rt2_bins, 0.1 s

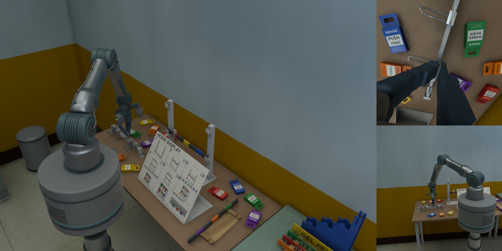R 573 224 98, 1 0 -100, 94 -34 1, 3. Base. Camera -685 -928 1240, 73 41 -55, 50 -87 1

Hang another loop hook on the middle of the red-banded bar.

0 130 117 144 126 128 131 255 128 128 128
